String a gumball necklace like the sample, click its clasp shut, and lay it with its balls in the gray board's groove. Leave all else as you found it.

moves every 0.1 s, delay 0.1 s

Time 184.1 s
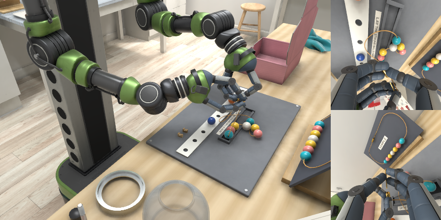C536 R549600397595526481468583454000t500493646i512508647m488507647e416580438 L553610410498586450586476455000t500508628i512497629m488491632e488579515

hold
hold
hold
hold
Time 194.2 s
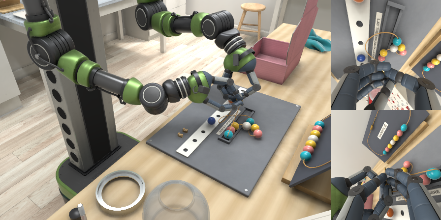C536 R551605406595529487468581451000t500494645i512508647m488508647e416580438 L553610411498587450586476454000t500506629i512501628m488490633e487579515

R498500500
R498499499
R499499499 Lm500515490
R499499498
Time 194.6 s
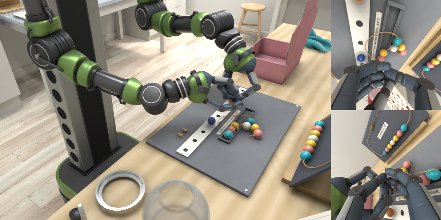C536 R550605405595529487469581451000t500494645i512508647m488508647e416580438 L553610410497587450586476454000t500506628i512501628m488490633e488579515

R499499498
R499499498
hold
hold
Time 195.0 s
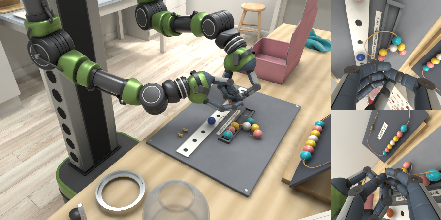C536 R550605405595529487468581451000t500494645i512508647m488508647e416580438 L553610410498586450586476455000t500506629i512501628m488490633e488579515

hold
hold
Rt500511495i500492496m500490495
R500499501t500502497i500498498m500497497
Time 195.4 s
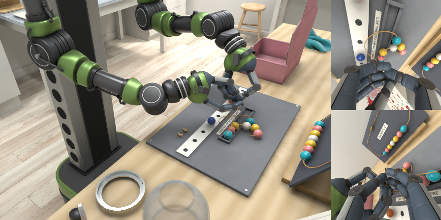C536 R550605405595529487468581451000t500494645i512508647m488508647e416580438 L553610410498586450586476455000t500506629i512501628m488491633e488579514

Rt500493500i500506500m500505499
Rt500490500i500508500m500508499
Rt500490501i500508501m500509500
Rm500505501
